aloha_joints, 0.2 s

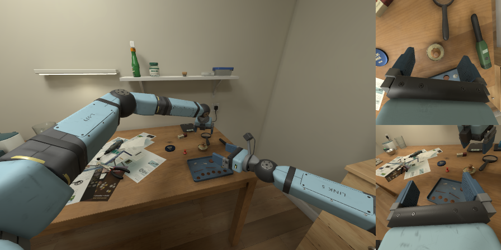R joints 77 18 -91 92 -36 0 -66, 614 150 176, 26 96 -9, 97 -26 0, 94. L joints 103 31 -118 66 88 -58 53, 833 334 147, 43 12 -90, 26 -97 0, 94. Torso joints 153. Camera 147 47 508, 79 47 -40, 51 -86 0
[1.803, 0.545, -2.066, 1.151, 1.540, -1.017, 0.926, 1.00, 1.349, 0.314, -1.596, 1.607, -0.636, 0.001, -1.145, 1.00, 0.153]

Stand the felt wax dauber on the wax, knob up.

[1.835, 0.548, -2.057, 1.151, 1.560, -1.050, 0.908, 1.00, 1.352, 0.314, -1.598, 1.607, -0.635, 0.000, -1.144, 1.00, 0.152]
